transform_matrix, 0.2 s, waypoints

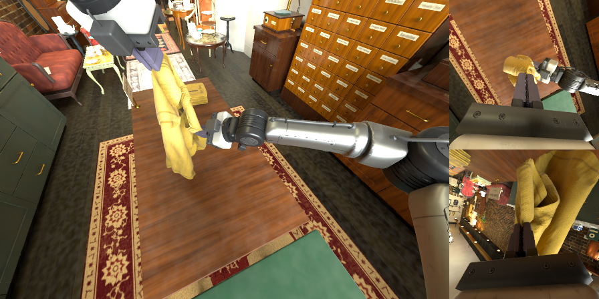R 570 84 266, 35 81 -47, -89 13 -44, 4. L 537 146 494, 47 -11 -87, -16 -99 4, 2. Base. Head 2 52. Camera 235 3 609, 62 2 -79, 3 -100 0
right matrix: 0.293 -0.889 0.351 0.570 -0.568 0.134 0.812 0.084 -0.769 -0.438 -0.466 0.266; gripper: 0.004
left matrix: 0.867 -0.156 0.473 0.537 -0.119 -0.987 -0.109 0.146 0.484 0.038 -0.874 0.494; gripper: 0.002
base: 0.000 0.000 0.000
head: 0.033 0.907

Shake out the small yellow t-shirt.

right matrix: 0.293 -0.890 0.351 0.570 -0.568 0.134 0.812 0.084 -0.769 -0.437 -0.466 0.266; gripper: 0.007
left matrix: 0.866 -0.158 0.475 0.537 -0.121 -0.987 -0.108 0.145 0.485 0.036 -0.873 0.495; gripper: 0.000
head: 0.025 0.907
